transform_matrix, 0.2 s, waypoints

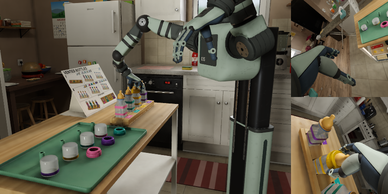R 330 -503 128, 0 0 -100, -100 7 0, 54, tips 14 5 104, 20 73 105, 5 72 105, -9 36 47. L 387 408 395, 0 0 -100, -100 0 0, 81, tips 13 10 103, 18 -89 104, 3 -90 105, -11 -90 102. Base. Camera 667 977 442, -25 -94 -23, -96 26 -1
right matrix: -0.068 -0.998 -0.003 0.330 -0.998 0.068 -0.001 -0.503 0.001 0.003 -1.000 0.128; gripper: 0.054; thumb: 0.014 0.005 0.104; index: 0.020 0.073 0.105; middle: 0.005 0.072 0.105; ring: -0.009 0.036 0.047
left matrix: 0.000 -1.000 -0.002 0.387 -1.000 0.000 -0.001 0.408 0.001 0.002 -1.000 0.395; gripper: 0.081; thumb: 0.013 0.010 0.103; index: 0.018 -0.089 0.104; middle: 0.003 -0.090 0.105; ring: -0.011 -0.090 0.102
base: 0.000 0.000 0.000

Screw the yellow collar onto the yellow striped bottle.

right matrix: -0.068 -0.998 0.001 0.330 -0.998 0.068 -0.001 -0.503 0.001 -0.001 -1.000 0.128; gripper: 0.060; thumb: 0.014 0.001 0.104; index: 0.020 0.076 0.105; middle: 0.005 0.075 0.105; ring: -0.008 0.036 0.047
left matrix: 0.000 -1.000 -0.002 0.387 -1.000 0.000 0.000 0.408 0.000 0.002 -1.000 0.395
